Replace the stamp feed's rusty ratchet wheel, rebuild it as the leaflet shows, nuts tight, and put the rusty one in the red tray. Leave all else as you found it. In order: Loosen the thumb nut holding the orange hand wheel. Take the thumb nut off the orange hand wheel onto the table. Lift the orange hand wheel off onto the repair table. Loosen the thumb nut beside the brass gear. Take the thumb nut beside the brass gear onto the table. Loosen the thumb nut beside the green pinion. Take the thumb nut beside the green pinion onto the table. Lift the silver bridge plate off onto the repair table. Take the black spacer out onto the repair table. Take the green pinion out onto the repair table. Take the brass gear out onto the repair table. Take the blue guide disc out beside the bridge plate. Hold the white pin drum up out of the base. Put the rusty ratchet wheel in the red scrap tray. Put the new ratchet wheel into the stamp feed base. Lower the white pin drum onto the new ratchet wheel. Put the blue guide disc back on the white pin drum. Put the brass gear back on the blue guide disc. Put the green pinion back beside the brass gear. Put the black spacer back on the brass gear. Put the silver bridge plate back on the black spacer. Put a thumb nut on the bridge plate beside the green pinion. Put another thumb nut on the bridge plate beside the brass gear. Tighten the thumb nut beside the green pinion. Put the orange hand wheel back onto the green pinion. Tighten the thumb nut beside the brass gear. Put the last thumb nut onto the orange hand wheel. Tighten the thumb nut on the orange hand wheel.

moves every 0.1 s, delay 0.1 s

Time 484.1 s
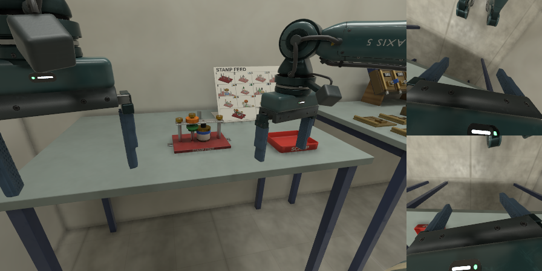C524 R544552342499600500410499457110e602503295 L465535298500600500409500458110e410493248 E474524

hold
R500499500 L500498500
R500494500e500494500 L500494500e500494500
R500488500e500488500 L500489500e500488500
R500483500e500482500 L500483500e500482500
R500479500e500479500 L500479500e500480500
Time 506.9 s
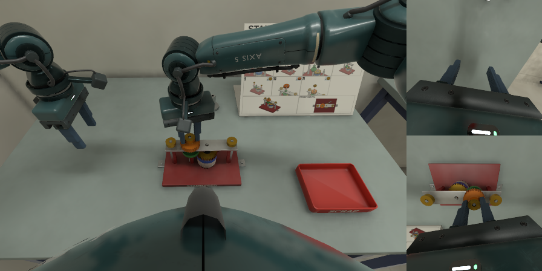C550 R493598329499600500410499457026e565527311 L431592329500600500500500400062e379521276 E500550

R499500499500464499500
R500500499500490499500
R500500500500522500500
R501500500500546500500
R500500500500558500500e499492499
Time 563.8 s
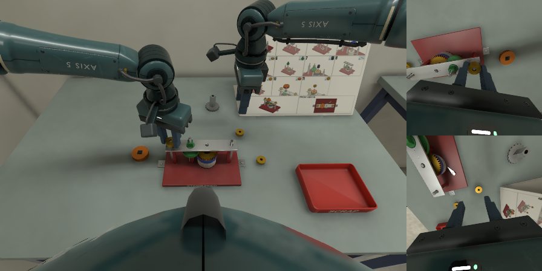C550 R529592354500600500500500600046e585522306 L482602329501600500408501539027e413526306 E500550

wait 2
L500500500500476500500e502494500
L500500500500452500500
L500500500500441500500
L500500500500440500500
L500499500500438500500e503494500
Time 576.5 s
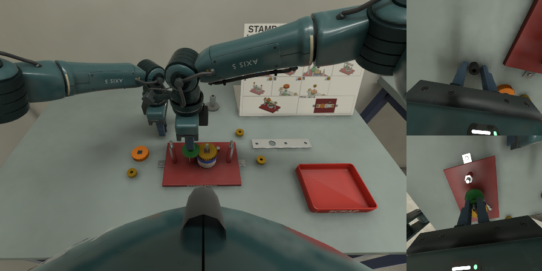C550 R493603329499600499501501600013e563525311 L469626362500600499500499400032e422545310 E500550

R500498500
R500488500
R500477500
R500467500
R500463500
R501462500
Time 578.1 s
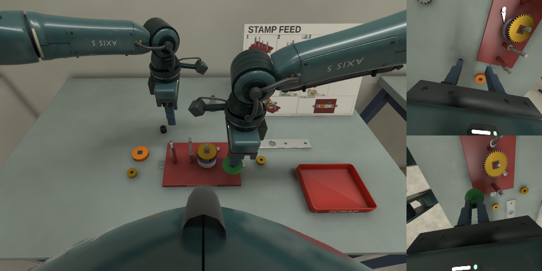C550 R524599309499600500501500600013e597520300 L486595347500600500500500400056e423525310 E500550

R540532474e533514482 L544491460499500500506
R532526479 L538513465
R522517486 L529531473e523509506
R511509493 L517537484e516514505
L507531493
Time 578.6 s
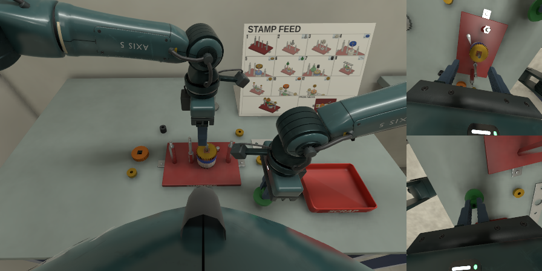C550 R540613298499600500501500600013e608525293 L504599329500600499500499400067e434526312 E500550

L501518499
L500506500
hold
R500500500
R500501500 L500501500
R500507500 L500508501
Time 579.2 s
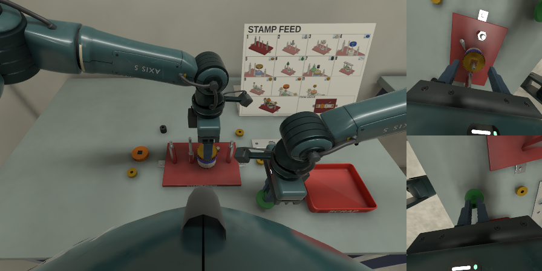C550 R541613298499600500501500600013e608526293 L505605328500600499500499400067e435529313 E500550

R500512500 L500515501501500499500
R500513500500499500500 L500518500
R499510500500499500511 L499516500501500500478
R499505500 L499510500
R500502500
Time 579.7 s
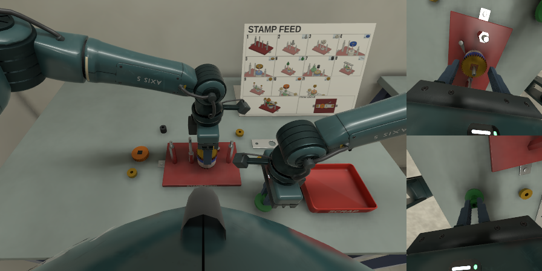C550 R540618298500600500500500600023e607529295 L505612329501600500500500400060e436533313 E500550

hold
L500498500
L500487500
L501472500
L501458501
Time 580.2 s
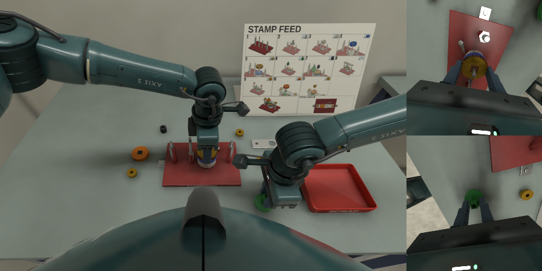C550 R540618298500600499500501600024e607529294 L505611328501600500500500400055e435532313 E500550

L499451499
L491451494
L481459487499500500500
L467481477
R500498500 L456506470e456496486
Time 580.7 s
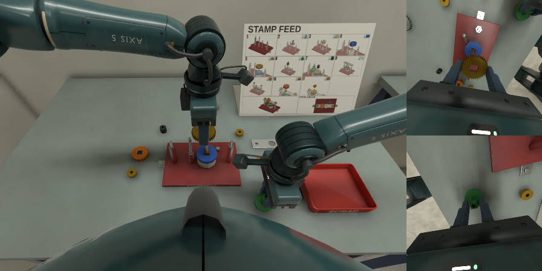C550 R540618298499600499500501600024e607529295 L500587325501600500500500400055e424519309 E500550

R499488501 L452527467e453504484
R497475503500500500508 L453536467
R487465511 L455541468
R476460521500500500514 L457543470
R465465530e469478516 L459545471
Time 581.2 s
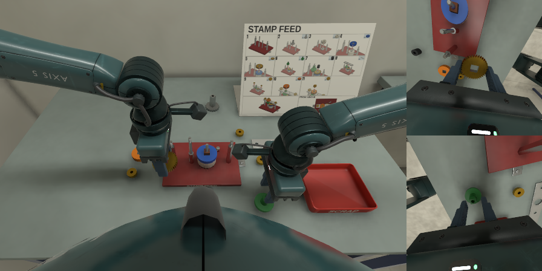C550 R538609300499600500500500600032e607524294 L478600310501600500500500400055e406523302 E500550

R458473535500500500515 L462544473
R454483538 L470536478
R454491539500501500514 L479526485
R456504538 L489514492
R459514535500500500504
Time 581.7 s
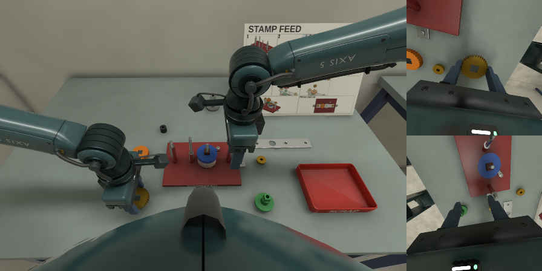C550 R517596318500600499500501600065e587518304 L460621298501600500500500400055e392534294 E500550

R472522524
R486524512
R496517505
L500499500
hold
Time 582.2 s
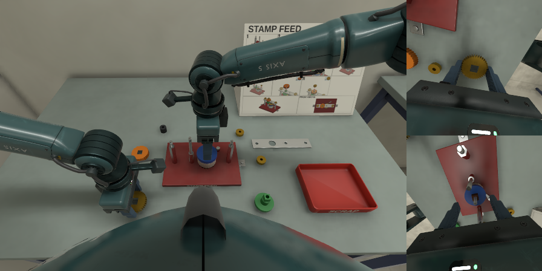C550 R504605329500600499500501600069e573525310 L459622298500600500500500400055e391535293 E500550

hold
hold
hold
R501510500 L500506500
R501520500501500501500e497508502 L500512500e504503503
R500525500 L500513500
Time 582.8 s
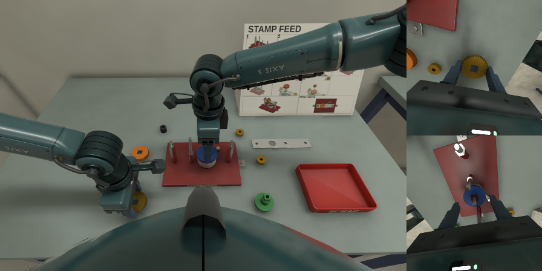C550 R505609329499600499500501600069e573527311 L459625298500600500500500400055e392536294 E500550

R500522500500500500478 L500510500500501500511
R500514499
hold
hold
hold
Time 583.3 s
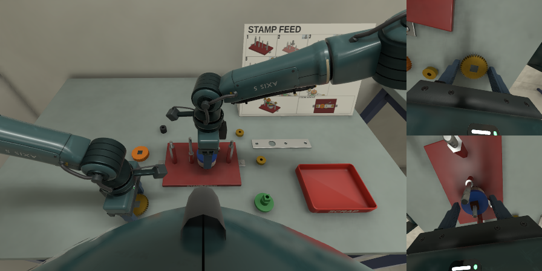C550 R505616329499600499500501600067e571530311 L459627298501600500499500400066e392538294 E500550

hold
hold
hold
R500498500
R500488500
R500475500 L500498500
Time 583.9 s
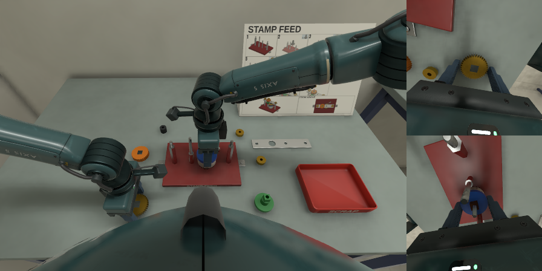C550 R505615329499600499500501600056e572529311 L459627298501600500499500400066e392538294 E500550

R500464500 L500486500
R502460501 L502472502500496500500
R512461502 L511461508500481500500
R525466504 L522456515500465501500e512479510
R543480506 L531460521499452501500e523480518
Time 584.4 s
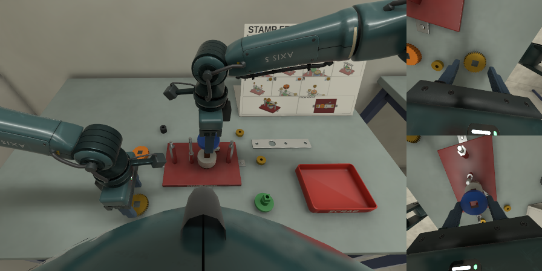C550 R508596329499600500500500600056e579520308 L462615300501600500517500401066e394531295 E500550

R557495508 L535469525500444500500e531485521
R563506509 L537477526500441500500e532489521
R563512509 L537482525500441500500e534492520
R562516509 L536485525500441500500e535493518
R561518508 L536488525500441500500e535494516
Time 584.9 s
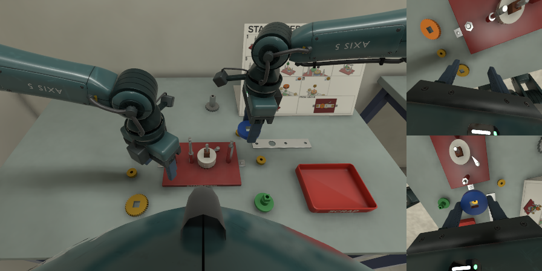C550 R538596333499600500500500600056e603522296 L481600312500600499593500463066e410524305 E500550

R561520508 L536492525500441500500e538496515
R561521509 L536497525500440500500e538497513
R560522509 L535504525501441500500
R560523508e521510478 L533510524501445500500
R559524508 L525517517500459500500
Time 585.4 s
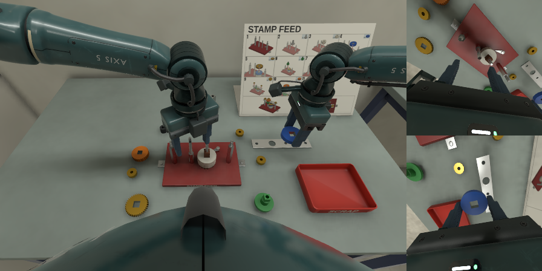C550 R570607337499600500500500600056e618528283 L500599325500600500577500563066e430524311 E500550

R558524508 L514520510500475500500
R558524508 L506514504500489500500
R555523508
R544520506
R531514504
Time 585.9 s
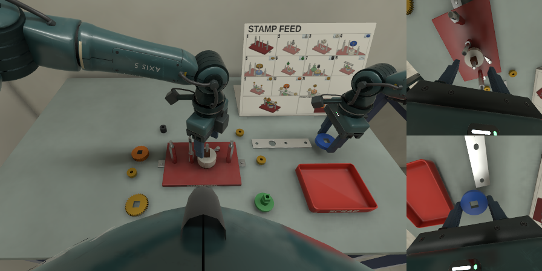C550 R600619341498600500501500600056e624535276 L505605329500600499553501585066e436527313 E500550

R516507503500500499500
hold
R500500500
hold
R500501500 L500502500
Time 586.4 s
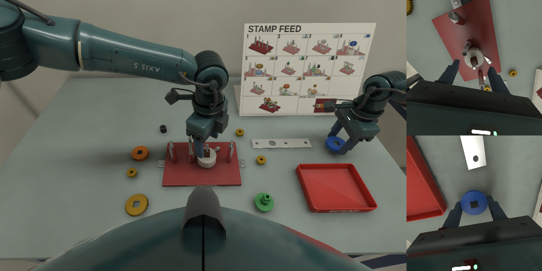C550 R606622342499600500500500600056e624536276 L505605329500600499553501585066e435527313 E500550

R500506500 L500509500
R500511500 L500518500501500500500
R500512500 L500525500
R499509500 L500527499
R499505499 L500525500
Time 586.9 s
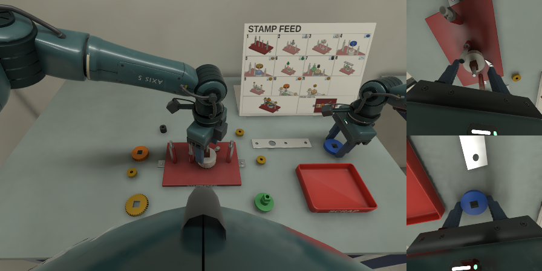C550 R606627342499600500501500600056e623538278 L505614329500600500553500585066e437532313 E500550

R500502500500500500512 L500520500500500500477
L500512500
R500501500
hold
R499498500 L500498500
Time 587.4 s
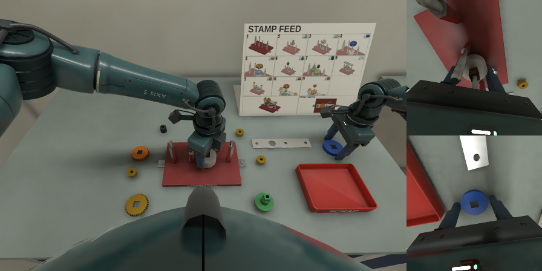C550 R606627342499600500501500600068e623538278 L505620329500600500553500585053e438536314 E500550

R499487500e501492499 L501488500e500499500
R496474500500500500496 L501475500e497485499
R481462498 L500464500e495476498
R465458495499500500492 L500459500e495474497
R452461494 L500456500
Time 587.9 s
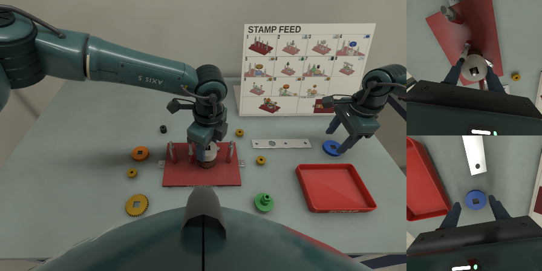C550 R598613341499600500500500600059e624532276 L506607329500600500553500585053e436528313 E500550

R445468493500500500495 L499453501
R441474492 L493453500
R439478491500500500495 L483456500
R437482491e478487524 L464468500
R436485492500500501494e473484526 L446484499
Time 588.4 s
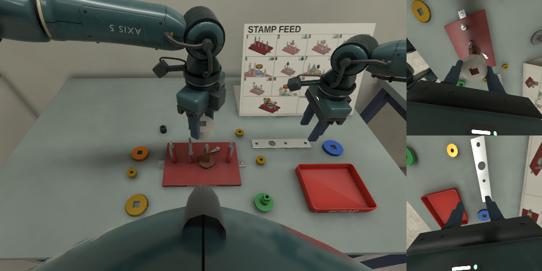C550 R567600337500600500500500600049e617525284 L498584329500600501553499585053e426516309 E500550

R436487492e470488527 L436498499
R436489492500501500495e466491528 L435506499
R436493491e462492528 L436511499
R435495491500500501494e457493527 L439514499
R435498491e454496525 L451513499
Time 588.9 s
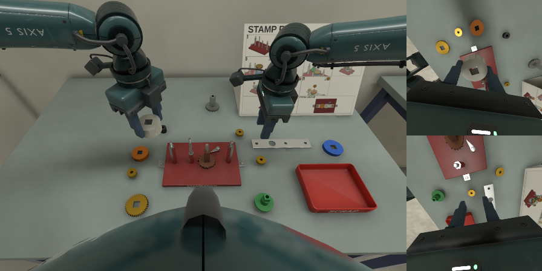C550 R534594333500600500501500600032e598519299 L465587329501600500553499585053e398519296 E500550

R436502491500500501495e451498523 L465510499
R441510492 L482505500
R448518492
R466523495 L501500500500500500500
R485523498
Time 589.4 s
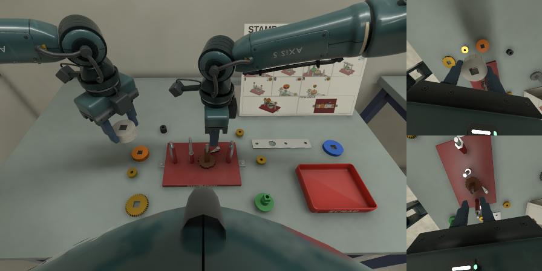C550 R505601329499600499501501600027e574522309 L455590329500600500553500585053e391521291 E500550

R497516500
hold
hold
hold
R501510500500499500500
R500521500
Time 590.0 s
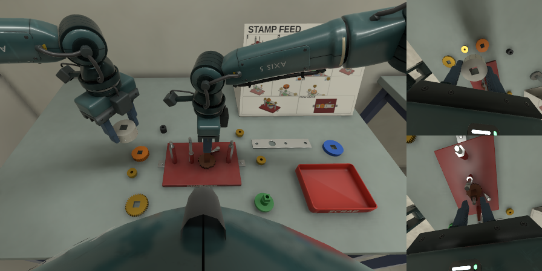C550 R504605329499600499501501600027e573525310 L455590329500600500553500585053e391521291 E500550

R500526499
R500523499500500500481
R500514500
R500505500
hold
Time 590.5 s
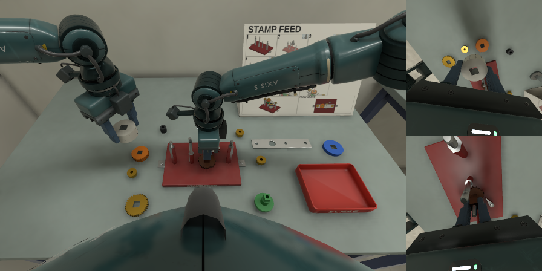C550 R505615329499600499500501600016e572531311 L455590329500600500553500585053e391521291 E500550

R500499500
R500489500
R500476500
R500465500
R500460500
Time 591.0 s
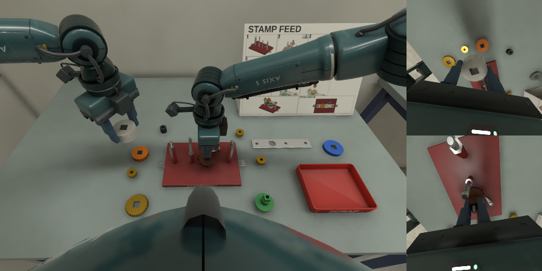C550 R505609329499600499500501600016e573526310 L455590329500600500553500585053e391521291 E500550

R500458501e504477495
R502459500e504476494
R510463497
R522469495
R539482491
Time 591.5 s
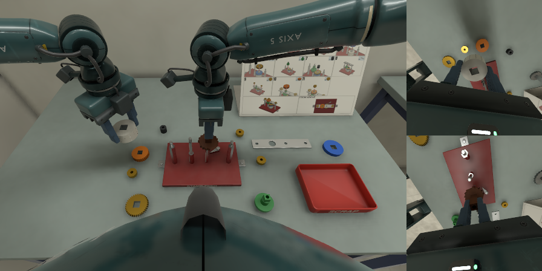C550 R507589328499600499500501600016e580515306 L455590329501600500553499585053e391521291 E500550

R553494487
R560503484
R561508484e553504470
R561512485
R560514485
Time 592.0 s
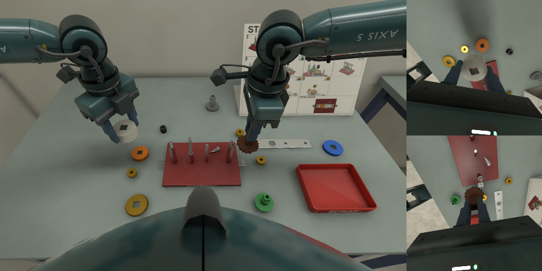C550 R536588321498600500500500600016e607516292 L455590329501600500553500585053e391521291 E500550

R560516484
R559517484
R558519485e536518453
R558520485e530517451
R556521486e526521450
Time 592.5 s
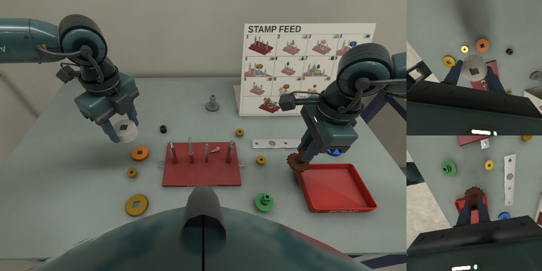C550 R567597313499600500500500600016e628526267 L455590329501600500553499585053e391521291 E500550

R553521487
R541520489
R527516492
R514509497
R505502500500500499500
